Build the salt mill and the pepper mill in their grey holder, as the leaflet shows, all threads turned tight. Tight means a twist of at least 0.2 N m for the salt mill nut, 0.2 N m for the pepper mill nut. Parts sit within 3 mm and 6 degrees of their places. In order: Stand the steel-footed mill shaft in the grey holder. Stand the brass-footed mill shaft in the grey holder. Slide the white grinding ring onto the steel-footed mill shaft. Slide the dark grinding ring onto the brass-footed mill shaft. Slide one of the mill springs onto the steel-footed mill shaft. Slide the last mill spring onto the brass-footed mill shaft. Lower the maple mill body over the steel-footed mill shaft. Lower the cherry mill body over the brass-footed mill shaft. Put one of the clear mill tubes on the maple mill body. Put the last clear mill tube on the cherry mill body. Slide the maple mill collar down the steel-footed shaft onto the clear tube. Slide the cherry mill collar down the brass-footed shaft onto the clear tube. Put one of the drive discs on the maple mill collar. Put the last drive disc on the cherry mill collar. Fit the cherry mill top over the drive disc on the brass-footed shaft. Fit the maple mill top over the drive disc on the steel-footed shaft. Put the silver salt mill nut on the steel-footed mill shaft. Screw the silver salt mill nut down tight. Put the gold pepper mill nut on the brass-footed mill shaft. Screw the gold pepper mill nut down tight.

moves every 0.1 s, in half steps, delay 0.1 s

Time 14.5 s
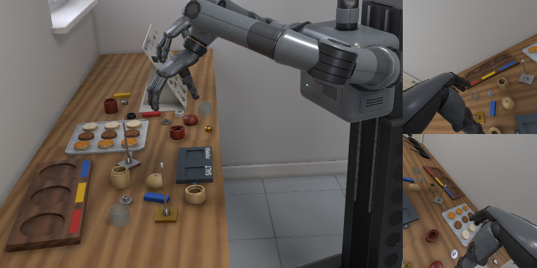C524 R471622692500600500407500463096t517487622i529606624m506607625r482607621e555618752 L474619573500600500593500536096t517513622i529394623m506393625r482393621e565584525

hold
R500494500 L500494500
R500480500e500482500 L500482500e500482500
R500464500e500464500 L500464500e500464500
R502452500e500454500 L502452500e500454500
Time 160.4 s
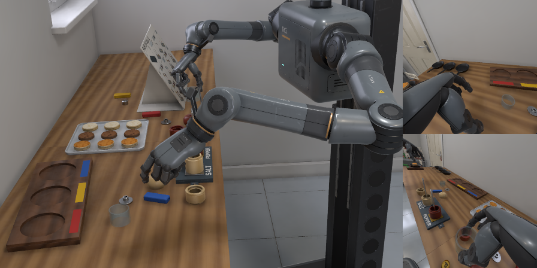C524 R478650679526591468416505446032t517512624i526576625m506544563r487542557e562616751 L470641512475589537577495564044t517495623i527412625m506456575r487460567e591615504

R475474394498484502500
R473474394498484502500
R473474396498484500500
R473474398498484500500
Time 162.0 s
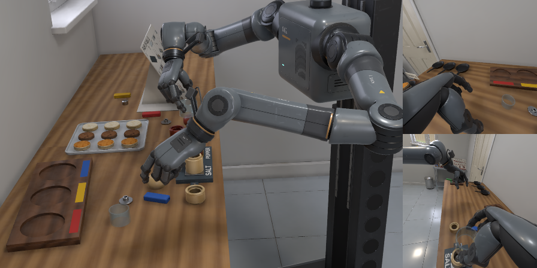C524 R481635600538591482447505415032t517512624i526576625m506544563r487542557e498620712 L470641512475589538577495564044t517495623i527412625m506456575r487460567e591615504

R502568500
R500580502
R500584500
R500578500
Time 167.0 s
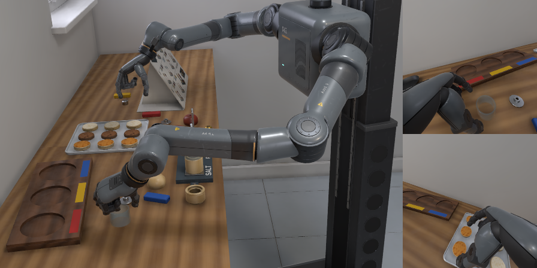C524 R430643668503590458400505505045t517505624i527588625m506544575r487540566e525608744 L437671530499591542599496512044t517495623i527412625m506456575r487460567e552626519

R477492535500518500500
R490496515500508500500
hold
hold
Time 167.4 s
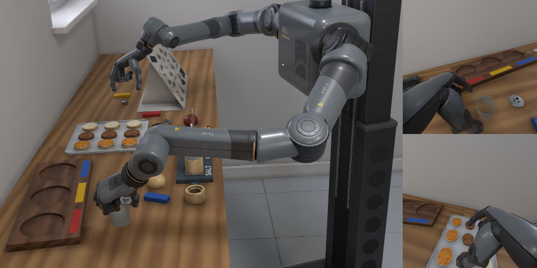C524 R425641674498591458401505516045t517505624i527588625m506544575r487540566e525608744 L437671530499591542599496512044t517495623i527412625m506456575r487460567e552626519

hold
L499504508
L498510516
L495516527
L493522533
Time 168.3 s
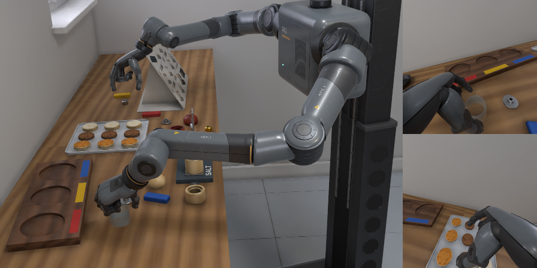C524 R425641674498591458401505516045t517505624i527588625m506544575r487540566e525608744 L436678538499591542599496512044t517495623i527412625m506456575r487460567e550630522

L502520502
L502512500
L500506500
hold
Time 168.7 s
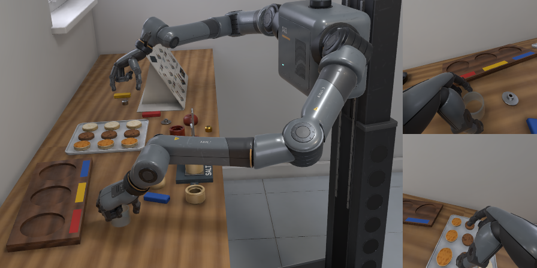C524 R425641674498591458401505516045t517505624i527588625m506544575r487540566e525608744 L436682538499591542599496512044t517495623i527412625m506456575r487460567e550631523

hold
hold
Lt500496500i500505500
hold
Li500505500
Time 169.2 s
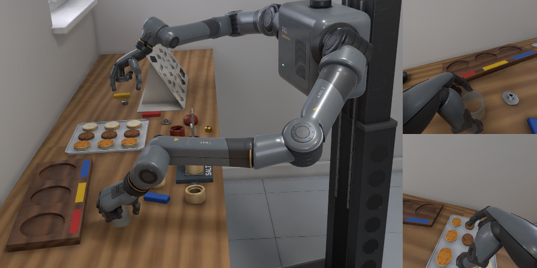C524 R425641674498591458401505516045t517505624i527588625m506544575r487540566e525608744 L436682538499591542599496512040t517492623i527416625m506456575r487460567e550631523

Lt500497500i500505500
Lt500497500i500505500
Lt500497500i500505500
Lt500497500i500505500
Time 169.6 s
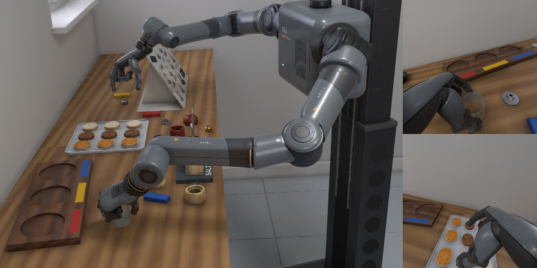C524 R425641674498591458401505516045t517505624i527588625m506544575r487540566e525608744 L436682538499591542599496512034t517489623i526422625m506456575r487460567e550631523

Lt500501500i500501500
Lt500497500i500504500
Lt500492500i499508499m500500497r500500497
Lt501488499i499511498
Lm500500497r500500497
Lt501487499i499512498m500500497r500500497
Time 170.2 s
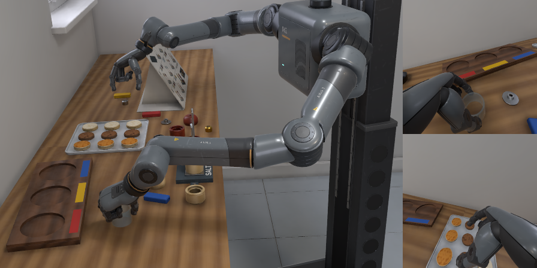C524 R425641674498591458401505516045t517505624i527588625m506544575r487540566e525608744 L436682538499591542599496512032t516488623i526424625m506456572r487460564e550631523

Lm500500497r500500497
Lm500500497r500500497
Lt502487499m500500497r500500497
hold
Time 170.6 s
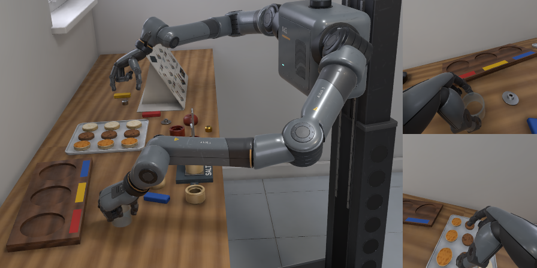C524 R425641674498591458401505516045t517505624i527588625m506544575r487540566e525608744 L436682538499591542599496512031t516488624i526424625m506456567r487460559e550631523

L500498500m500500497r500499498
L500494500
L502484502
L503472506m500499498r500499499
L510462519500504498500
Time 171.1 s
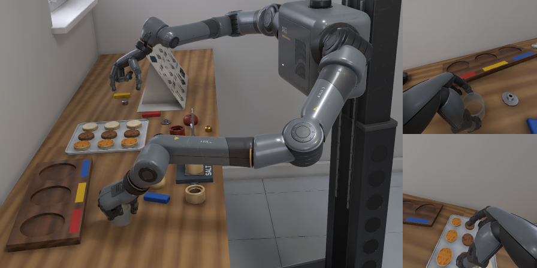C524 R425641674498591458401505516045t517505624i527588625m506544575r487540566e525608744 L436680538499591542599496512031t516488624i526424625m506456565r487459558e551630522

L520450540500506498500e516486480
L530444557500508500500
L535442569500510500500
L538438574500510500500
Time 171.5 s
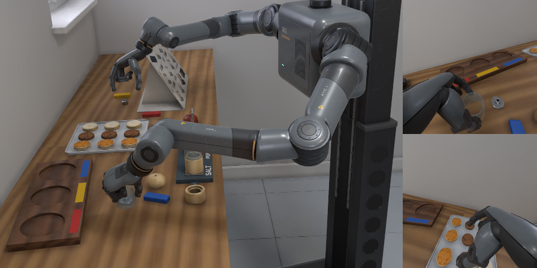C524 R425641674498591458401505516045t517505624i527588625m506544575r487540566e525608744 L441669548501591542600495508032t516488624i526424625m506455563r487458557e555628518

L538440576500512500500
L538442576502512500500
L538444578502510498500
L541450580500510498500
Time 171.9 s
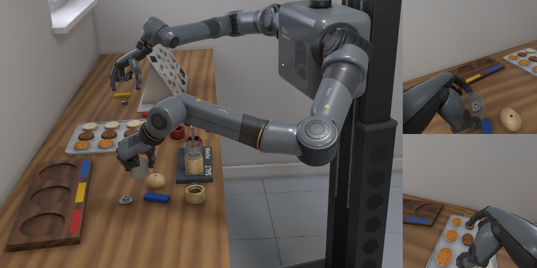C524 R425641674498591458401505516045t517505624i527588625m506544575r487540566e525608744 L450656564504591542600496500032t516488624i526424625m506455563r487458557e557627516

L543456584500512500500
L543462586502512500500
L546466590502512500500
L546470590500512500500
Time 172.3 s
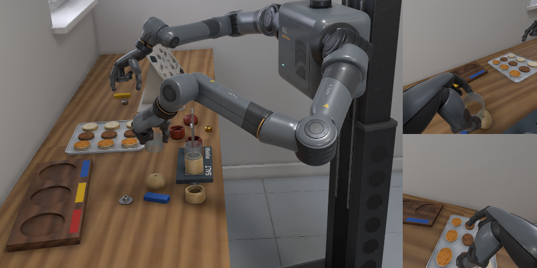C524 R425641674498591458401505516045t517505624i527588625m506544575r487540566e525608744 L459647583508591541600495492032t516488624i526424625m506455563r487458557e556627517

L546468590500512498500
L543468588500510498500t503487499r500499499
L544468590500510500500
L546468590500510500500
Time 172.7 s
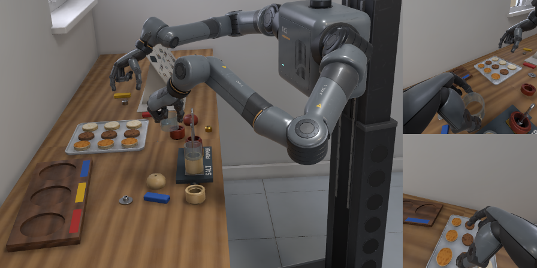C524 R425641674498591458401505516045t517505624i527588625m506544575r487540566e525608744 L469640602511591540599495484032t516488624i526424625m506455563r486457557e550628522

L546468590502512500500
L543472584502512500500
L540478578500510500500
L530496559500508500500
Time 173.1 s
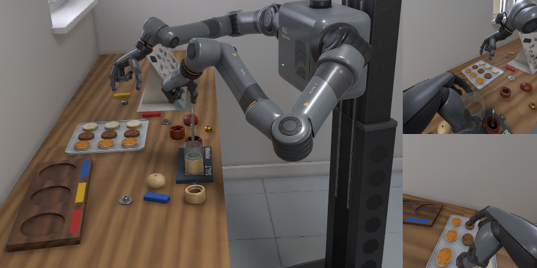C524 R425641674498591458401505516045t517505624i527588625m506544575r487540566e525608744 L479634621514591540597495476032t517488624i526424625m506455563r486457556e541628528

L518518536
L510542515
L504562504e522520496
L500576498
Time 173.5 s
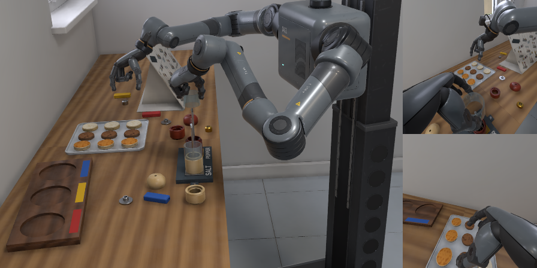C524 R425641674498591458401505516045t517505624i527588625m506544575r487540566e525608744 L482639628515591539596495473032t517488624i526424625m506455563r486457556e543631530

L500582498
L500580500
L500568500
L502550500
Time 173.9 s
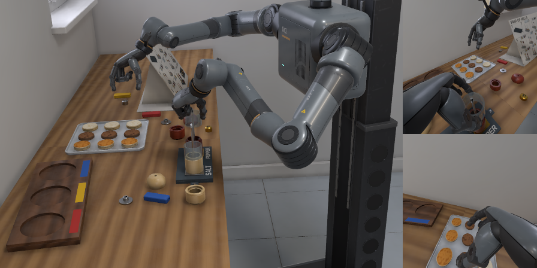C524 R425641674498591458401505516045t517505624i527588625m506544575r487540566e525608744 L482656628516591539596495473032t517488624i526424625m506455563r486457556e549637530

L500528498
L500512500
L500504500
hold
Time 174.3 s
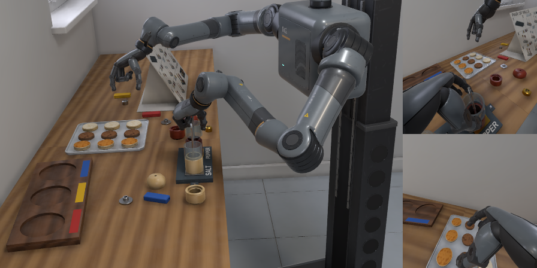C524 R425641674498591458401505516045t517505624i527588625m506544575r487540566e525608744 L482662628515591539596495473032t517488624i526424625m506455563r486457556e550639530

hold
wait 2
L498504498
L498508498498500500500
L498510498
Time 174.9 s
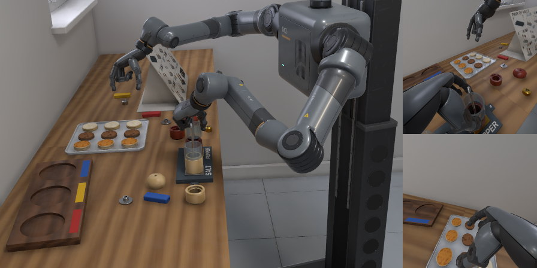C524 R425641674498591458401505516045t517505624i527588625m506544575r487540566e525608744 L482663627515591539596495473032t517488624i526424625m506455563r486457556e550639530

L498510500
L500510500
L502510500
L502508500
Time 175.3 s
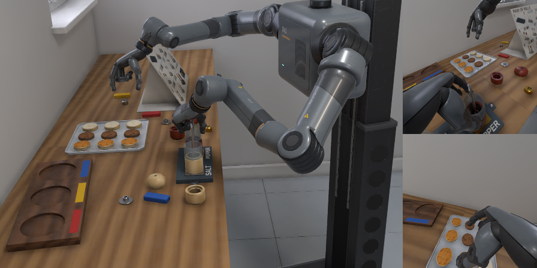C524 R425641674498591458401505516045t517505624i527588625m506544575r487540566e525608744 L482665627515591539596495473032t517488624i526424625m506455563r486457556e551639530

L500506500
hold
L500500500500500498500
hold
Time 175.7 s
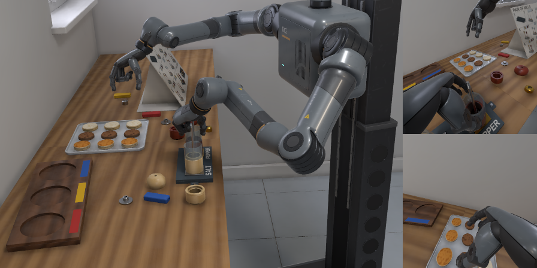C524 R425641674498591458401505516045t517505624i527588625m506544575r487540566e525608744 L482666628515591539596495473032t517488624i526424625m506455563r486457556e551640531

L500500500
Lt501490499i499509499
L500502500t501497500i500503500
Lt500501500i500499500
Lt500501500i500499500
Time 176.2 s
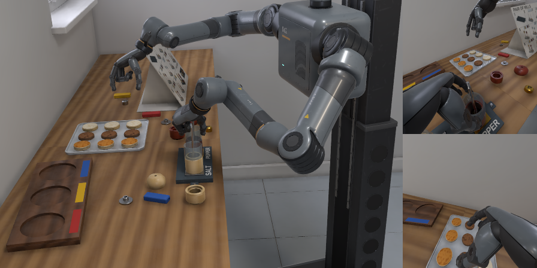C524 R425641674497591458401505516045t517505624i527588625m506544575r487540566e525608744 L482666628516591539596494473034t517489624i526422625m506455563r486457556e551640531

Lt500502500i500498500
Lt500502500i500498500
Lt500506500i501493500m500500502r500501502
L500488498t500506500i501492500m500501505r500501505
L500472496t500503500m500502507r500501505
L497444494m500501507r500501505
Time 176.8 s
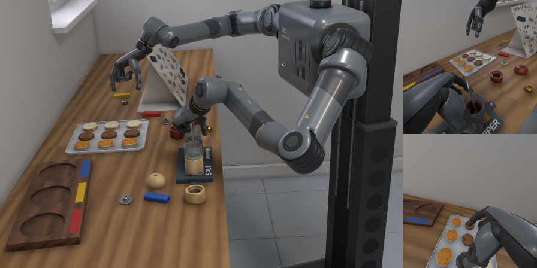C524 R425641674498591458401505516045t517505624i527588625m506544575r487540566e525608744 L482664627516591539596494473043t517495624i527415625m506456567r487458560e550639530

L497420494m500500506r500501505
L495408490i500499500r500501504
L488414485500498500500r500501503
L470444467500496500500m500500501e484466486
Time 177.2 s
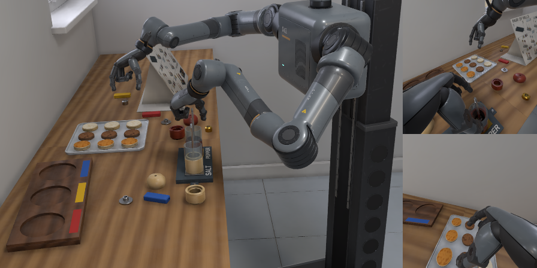C524 R425641674498591458401505516045t517505624i527588625m506544575r487540566e525608744 L481648625516591539596495474044t517495624i527413625m506456574r487459565e545632529

L452480449500494500500
L439510434500490500500
L432524425502488500500
L429530421502488500500
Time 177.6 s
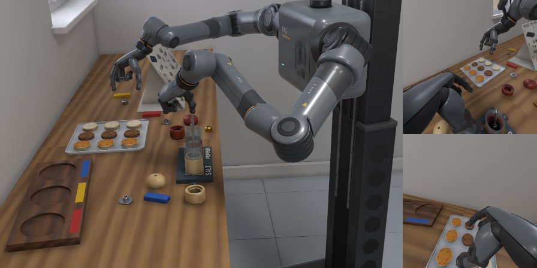C524 R425641674497591458401505516045t517505624i527588625m506544575r487540566e525608744 L470645614514591539598494479044t517495624i527413625m506457574r487460566e546629525

L429532421500488502500
L430532423498488502500
L436532424500488500500
L458530424500488500500
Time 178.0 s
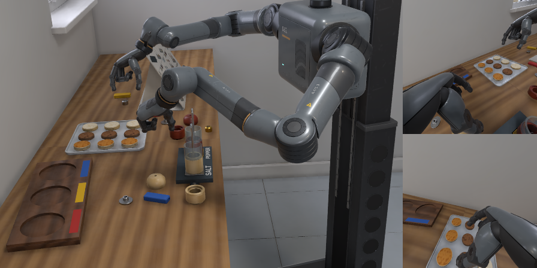C524 R425641674497591458401505516045t517505624i527588625m506544575r487540566e525608744 L454652597510591541599495488044t517495624i527413625m506457574r487460566e547628524

L488530425500488502500
L529530427500488502500
L561530427500490500500
L577528428500490500500e595496452
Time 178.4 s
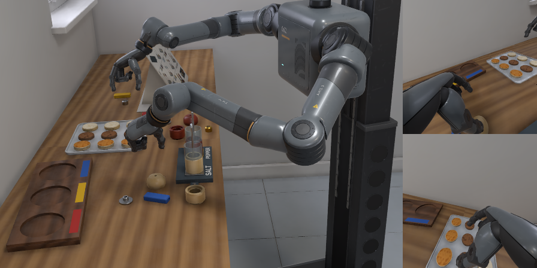C524 R425642674498591458401505516045t517505624i527588625m506544575r487540566e525608744 L454658581506591542600495496044t517495624i527413625m506457574r487460566e558629517

L581528429500488500500
L581530429500488500500
L579530429500490500500
L577530432500490500500
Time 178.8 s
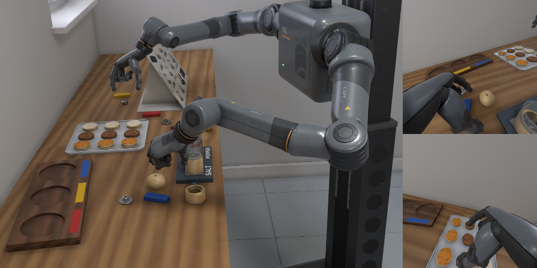C524 R425641674498591458401505516045t517505624i527588625m506544575r487540566e525608744 L472665565502591542600496505044t517495624i527413625m506457574r487460566e581626509

L572530436500490498500
L553526452500492498500
L533522470
L515516486500498500500
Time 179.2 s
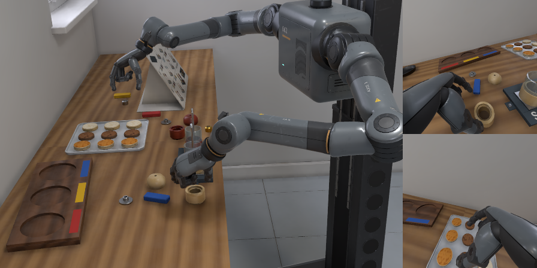C524 R425641674497591458401505516045t517505624i527588625m506544575r487540566e525608744 L485670553499591542599495511044t517495624i527413625m506457574r487460566e596620507

L504510496
L500506500
L500502500
hold
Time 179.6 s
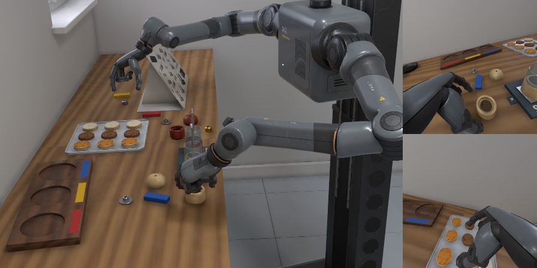C524 R425641674498591458401505516045t517505624i527588625m506544575r487540566e525608744 L486672552499591542599495512044t517495624i527413625m506457574r487460566e597621507

hold
L499506512
L497514524
L496522535
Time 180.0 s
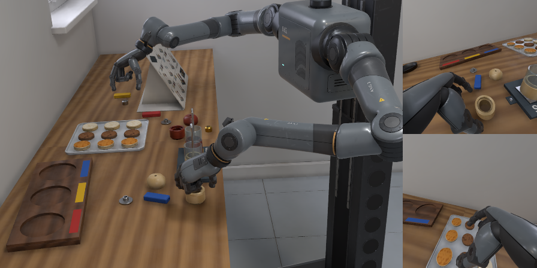C524 R425641674497591458401505516045t517505624i527588625m506544575r487540566e525608744 L486674555499591542599495512044t517495624i527413625m506457574r487460566e596623508

L494526537
L497530526
L499530514
L501526506
